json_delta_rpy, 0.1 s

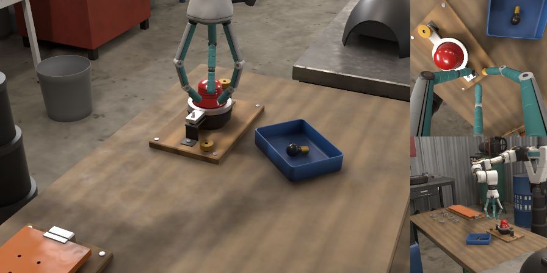R 528 42 117, 0 -1 -100, 32 -95 1, 34, tips 0 -23 199, 21 12 200, -20 11 199. Camera 892 -820 577, -34 79 -51, 92 39 -1

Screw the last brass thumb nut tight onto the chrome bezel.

{"arm": {"position": {"x": 1.3, "y": -5.6, "z": -8.5}, "rotation": {"roll": 0.2, "pitch": 0.1, "yaw": 12.1}}}
